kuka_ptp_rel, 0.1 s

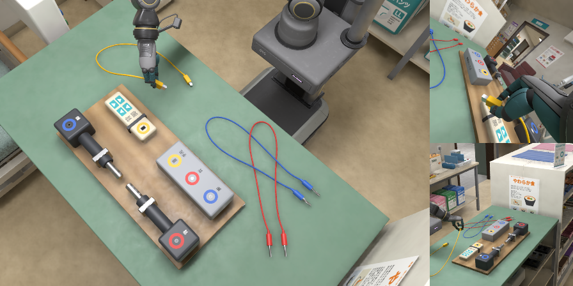R joints -118 -51 -115 69 0 54 -58, 595 -106 152, 15 21 -97, 76 60 25, 4, tips 14 26 104, 13 48 105, 5 38 53. Torso joints 481. Base. Camera 872 382 996, -29 -27 -92, -70 71 1

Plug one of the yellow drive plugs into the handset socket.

PTP_REL {A1 -1.25, A2 -1.45, A3 0.99, A4 -2.12, A5 -1.02, A6 0.60, A7 -3.68}
GRIP(0.0)
SET_thumb({thumb_x 0.6, thumb_y 1.3, thumb_z -1.1})
SET_index({index_x 0.7, index_y -2.0, index_z -0.9})
